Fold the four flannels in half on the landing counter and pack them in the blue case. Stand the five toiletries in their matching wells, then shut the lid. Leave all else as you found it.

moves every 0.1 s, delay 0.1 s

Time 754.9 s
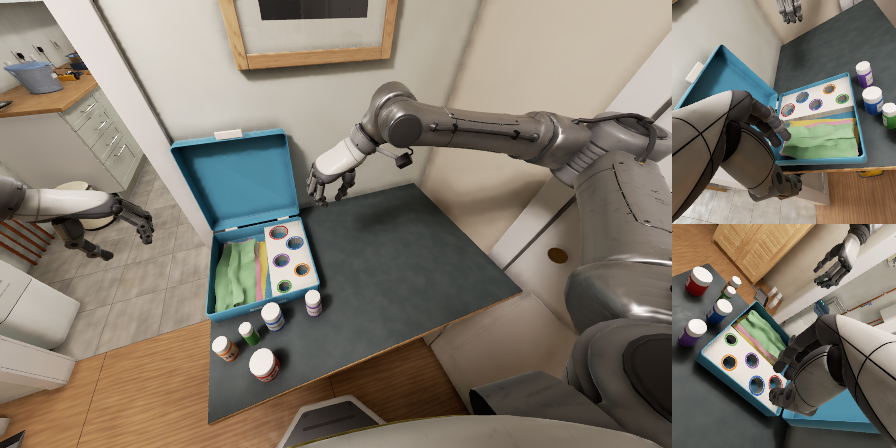C547 R495588354492597523406500466019t516533634i525568635m507568635r489569631e605546329 L393588318500600500429500429048t513481634i525417635m507417635r489417631e346524220 E488546

B463479536
B458477540
B459477538
B466482531
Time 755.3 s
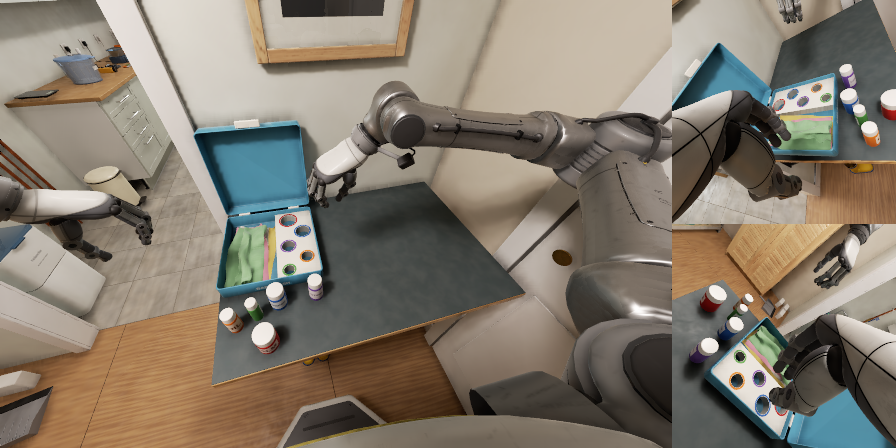C547 R495588353492597523406500466019t516533634i525568635m507568635r489569631e606545329 L394588317500600500429500429048t513481634i525417635m507417635r489417631e346524219 E488546

B480489520
hold
hold
hold
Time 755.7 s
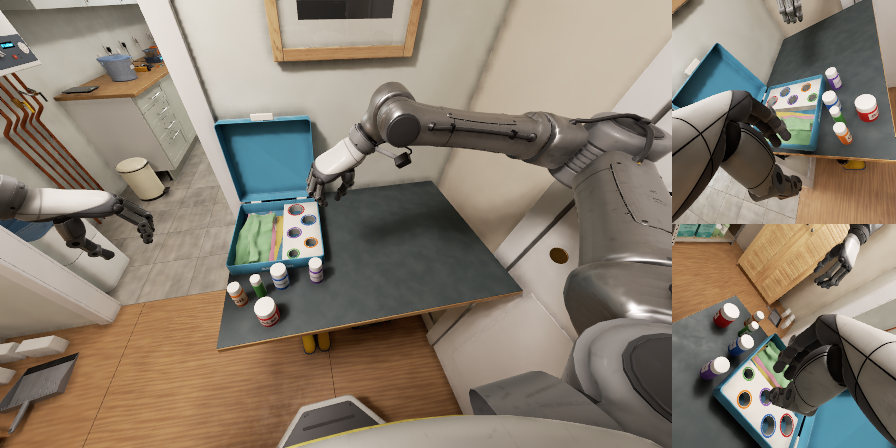C547 R494588355492597523406500466019t516533634i525568635m507568635r489569631e604546331 L393588319500600500429500429048t513481634i525417635m507417635r489417631e345525223 E488546

hold
hold
hold
hold
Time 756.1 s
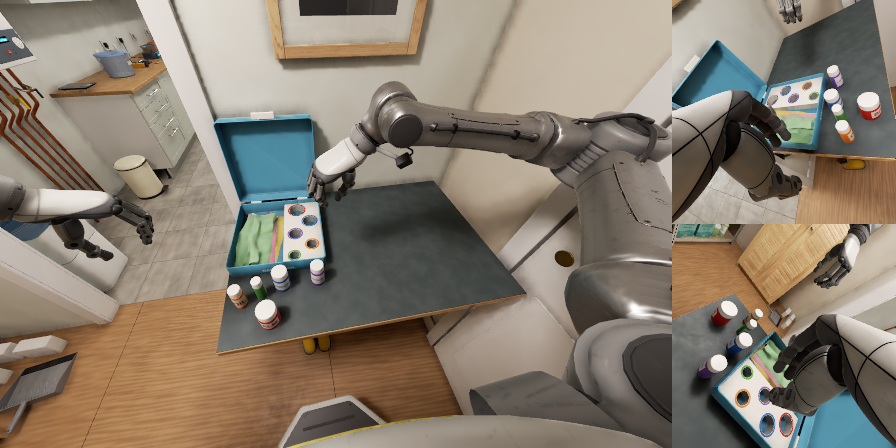C547 R495588354492597523406500467019t516533634i525568635m507568635r489569631e606546329 L393588318500600500429500429048t513481634i525417635m507417635r489417631e346524219 E488546

hold
hold
hold
Rt500499500i500502501
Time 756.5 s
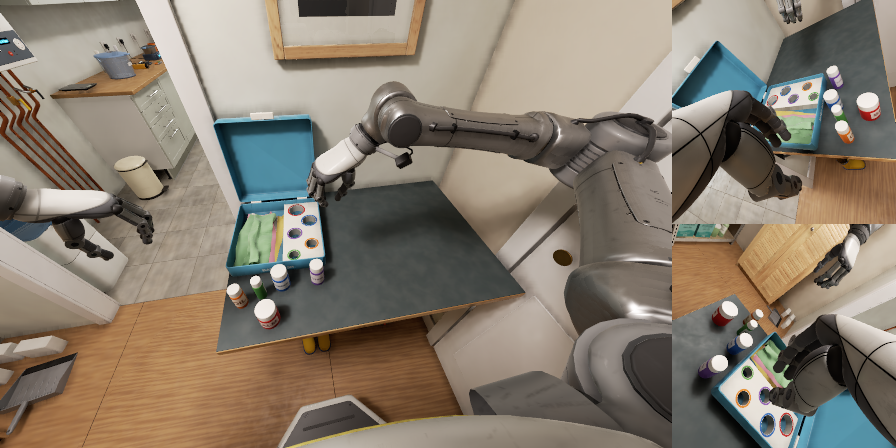C547 R495588354492597523406500466019t516533634i525568635m507568635r489569631e605546329 L393588318500600500429500429048t513481634i525417635m507417635r489417631e346524220 E488546

Rt499492501i500511502m500505501r500497498
Rt496478502i501525503m500519503r500483487
Rt495468501i500532501m500530503r500473466
Rt495468498i500528498m500531500r500481453
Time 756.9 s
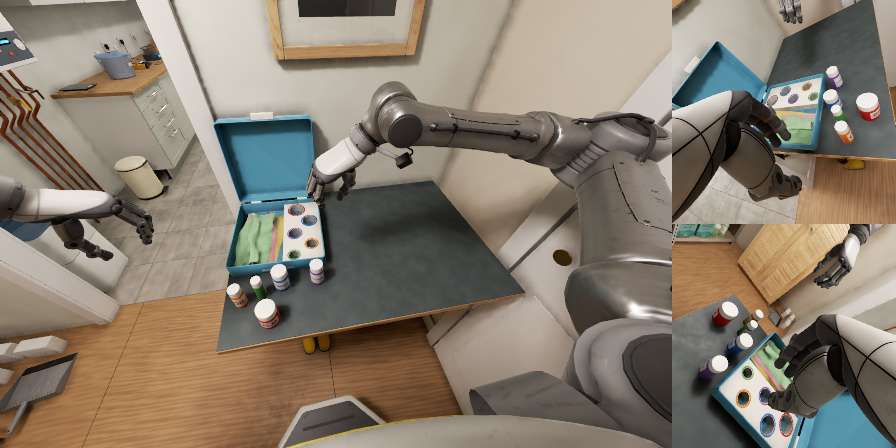C547 R495588354492597523406500466039t514523636i526581638m507576637r489562627e605546329 L393588318500600500429500429048t513481634i525417635m507417635r489417631e346524220 E488546

Rt497479496i500518496m500523497r500494459
Rm500514497r501500480
Rr501499493
Rt500498500r501500496
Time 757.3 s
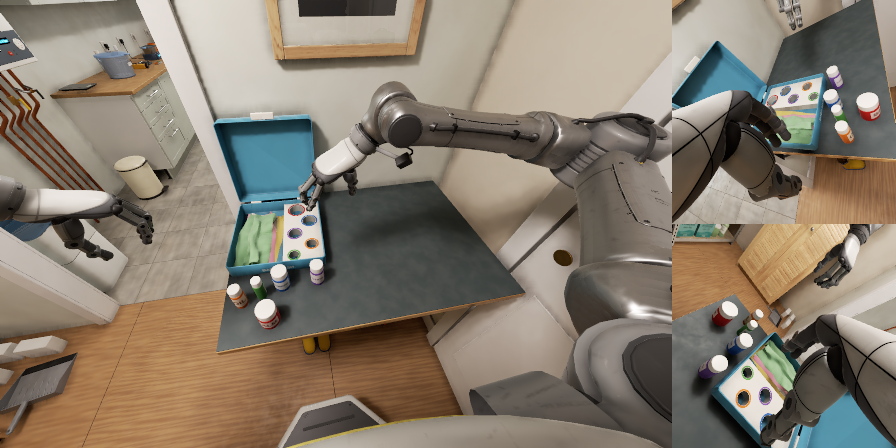C547 R495588354492597523406500466101t509492633i526608636m507610636r489543575e605546329 L393588318500600500429500429048t513481634i525417635m507417635r489417631e346524220 E488546

R500500497t501505501i500502499m500497500
R497501493t501509501i500499499m500493500r500501498
R493502487t502512501i500496499m500490500
R488504480500501500500t502510500i500496498m500490500
